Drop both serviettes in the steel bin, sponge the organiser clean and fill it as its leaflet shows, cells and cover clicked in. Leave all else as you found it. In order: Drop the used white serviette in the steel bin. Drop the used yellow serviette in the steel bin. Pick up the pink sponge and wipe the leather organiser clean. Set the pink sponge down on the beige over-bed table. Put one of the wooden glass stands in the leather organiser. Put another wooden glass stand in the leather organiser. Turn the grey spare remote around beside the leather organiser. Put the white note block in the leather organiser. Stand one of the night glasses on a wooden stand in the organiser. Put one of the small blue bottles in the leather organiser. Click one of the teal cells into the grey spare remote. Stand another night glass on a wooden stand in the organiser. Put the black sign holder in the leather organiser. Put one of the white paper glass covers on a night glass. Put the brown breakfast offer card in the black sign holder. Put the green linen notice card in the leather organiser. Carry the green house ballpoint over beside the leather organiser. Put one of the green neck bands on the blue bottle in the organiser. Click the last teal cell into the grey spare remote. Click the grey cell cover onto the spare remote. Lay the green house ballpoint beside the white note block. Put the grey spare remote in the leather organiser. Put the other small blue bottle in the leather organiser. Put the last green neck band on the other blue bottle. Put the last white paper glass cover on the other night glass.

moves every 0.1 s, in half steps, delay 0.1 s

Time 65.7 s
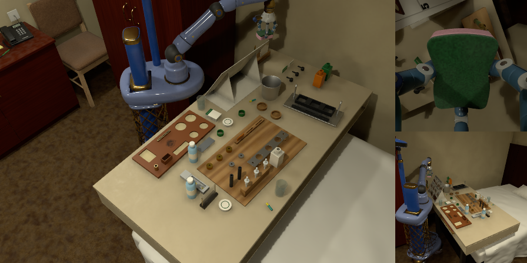C548 R589806723500600500517500599055t500465647i531519647m469518647e511751700

R414460428499480503500
R415462421498496501500
R418462416498516501500
R422464412499532503500
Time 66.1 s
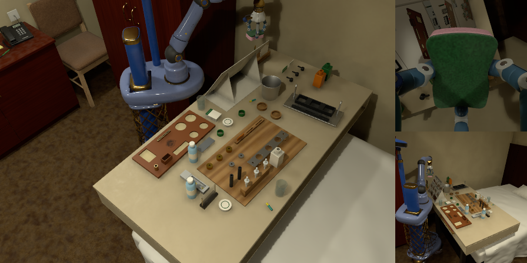C548 R572797708500600501508499600055t500465647i531519647m469518647e492731692

R424470406497544503500t500505499
R425474404497548503500
R425480404497548503500
R425486404496550502500
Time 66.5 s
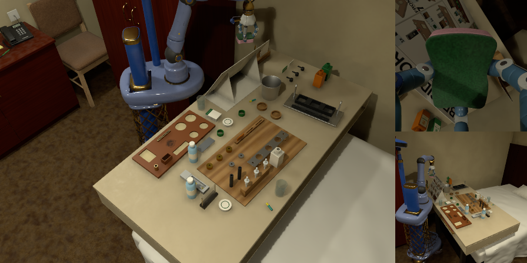C548 R555791689500600501537499593055t500465647i531519647m469518647e474721680

R425492404498550501500
R423494403499550503500
R422496401497550503500
R423498403497550503500
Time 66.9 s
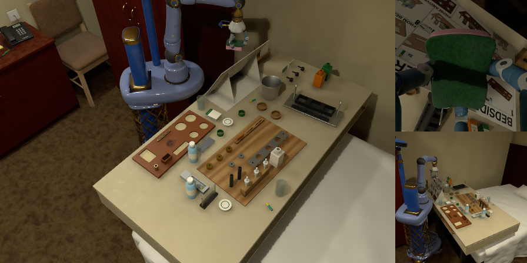C548 R538789668500600501568499573055t500465647i531519647m469518647e457717669

R422498401496550502500
R425496402498550501500e432508464
R425498402499552503500t500504499
R422498401497552503500
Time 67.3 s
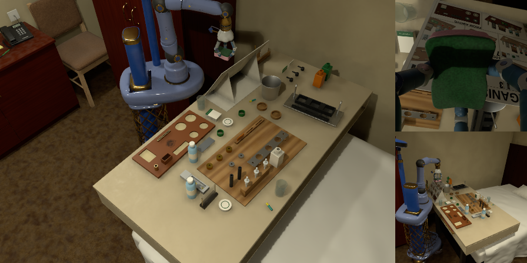C548 R521789648500600501590499544055t500465647i531519648m469518647e441718660

R423502403496550502500
R424512405496548502500
R429524407497546503500t500505499
R432540410497546503500i494496499
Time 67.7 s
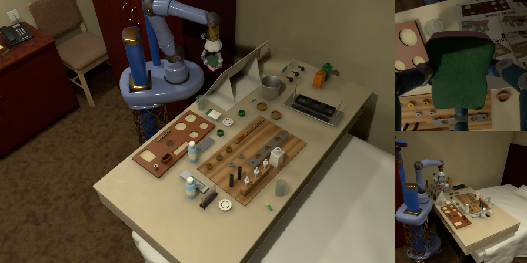C548 R504791628500600501600500508055t500465647i531519648m469518647e429720658

R434552413496544502500
R435564415498544501500
R435568417496542502500
R438568418496540502500i495496498e550488500
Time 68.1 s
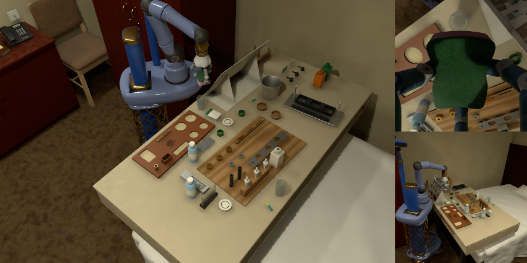C548 R490802610500600502597500476055t500465647i531519648m469518647e429720660

R443562424496536502500e568488496
R457550440496530502500t500504499e591488504
R464538452496524502500e651494521
R468534453496522502500t500506499i493496499m506496499e680510513
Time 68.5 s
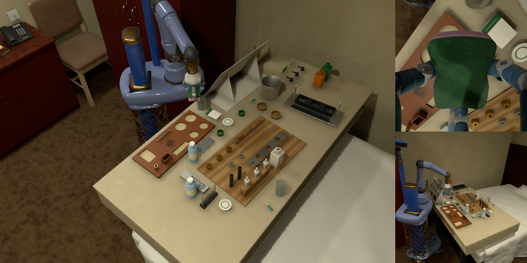C548 R478815596500600502587501451055t500465647i531519647m469518647e444717660

R462542438495526502500i493495498m507496498e659530474
R446560427496534502500e617542427
R437568421498538501500m506496498
R436572419498540501500t500504499i494496499m505497499
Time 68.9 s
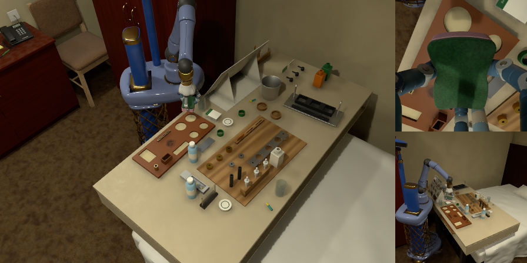C548 R469825584499600501575501434054t500466647i531518647m470518647e477722655

R436570419497540499500i495497499
R436570419496540500500m504498499
R441566425496536500500t500504499
R450556436498532501500i495497499
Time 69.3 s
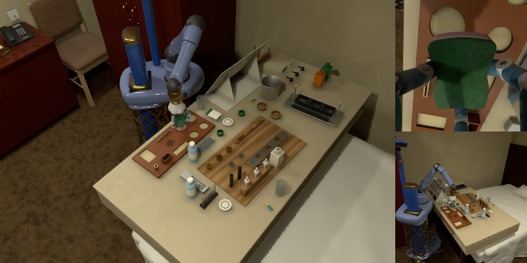C548 R454840567499600501552502415055t500466647i531518647m469518647e485736630

R459544450498526501500
R474528465496516502500t500504499m504497499
R488514481496508500500
R497504493497504499500
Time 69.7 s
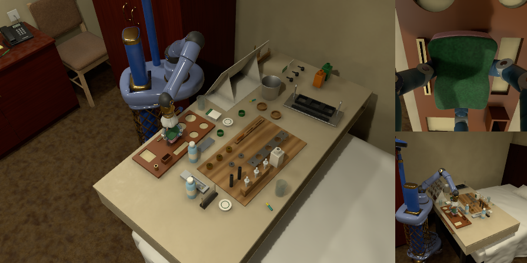C548 R445850557499600501535502406055t500466647i531519648m469518647e484746615

hold
Rm505497499
hold
R500506500
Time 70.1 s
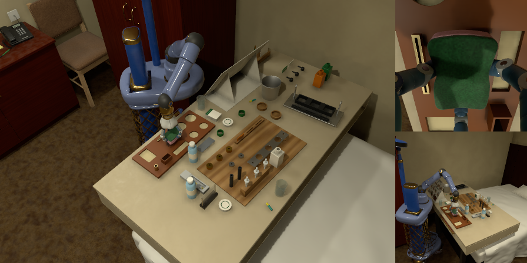C548 R445851556499600500533500406056t500465647i531519648m469518647e483746615

R502516499500498500500
R502524499
R502524499e509516492
R503518501e508512494
